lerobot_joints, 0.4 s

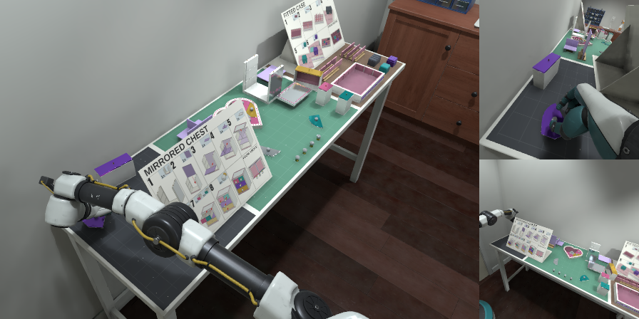R joints -53 127 27 -65 74 -54, 432 -774 47, 19 -38 -91, -89 -45 0, 14, tips 15 27 125, 15 67 126, 6 44 74, -10 40 66, -21 39 60. Torso joints 195. Base. Camera 316 67 997, -28 -66 -70, -93 37 3
{"j1.pos": -52.9, "j2.pos": 127.0, "j3.pos": 26.8, "j4.pos": -65.5, "j5.pos": 74.2, "j6.pos": -54.4, "grip.pos": 14, "thumb_x.pos": 15.4, "thumb_y.pos": 26.9, "thumb_z.pos": 124.6, "index_x.pos": 15.3, "index_y.pos": 67.4, "index_z.pos": 125.8, "middle_x.pos": 6.2, "middle_y.pos": 43.8, "middle_z.pos": 73.9, "ring_x.pos": -9.9, "ring_y.pos": 40.1, "ring_z.pos": 65.7, "little_x.pos": -21.1, "little_y.pos": 39.0, "little_z.pos": 59.8, "t1.pos": 194.7, "forward.pos": 0.0, "left.pos": 0.0, "turn_left.pos": 0.0}

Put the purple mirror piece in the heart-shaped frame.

{"j1.pos": -55.9, "j2.pos": 127.3, "j3.pos": 25.4, "j4.pos": -63.2, "j5.pos": 73.8, "j6.pos": -54.1, "grip.pos": 2, "thumb_x.pos": 15.4, "thumb_y.pos": 33.4, "thumb_z.pos": 123.1, "index_x.pos": 15.8, "index_y.pos": 60.4, "index_z.pos": 124.3, "middle_x.pos": 6.1, "middle_y.pos": 44.0, "middle_z.pos": 73.7, "ring_x.pos": -10.0, "ring_y.pos": 40.7, "ring_z.pos": 64.8, "little_x.pos": -21.1, "little_y.pos": 39.0, "little_z.pos": 58.4, "t1.pos": 194.7, "forward.pos": 0.0, "left.pos": 0.0, "turn_left.pos": 0.0}
